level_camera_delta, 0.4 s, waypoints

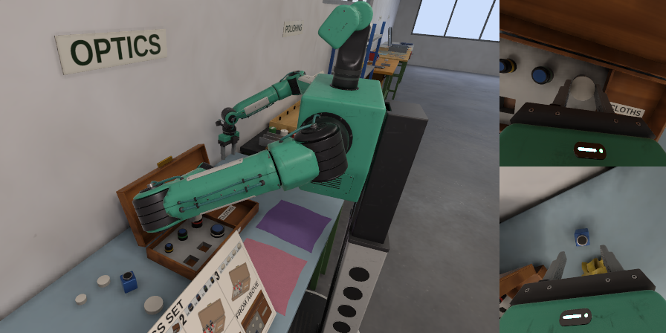R -68 700 1384, -1 100 0, 62 1 78, 68. L -166 752 948, -24 97 11, 38 -1 92, 45. Base. Camera 829, 3 48 88, 100 -6 0

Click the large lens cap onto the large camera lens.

R499500500 L500492500499500500490 B500500500
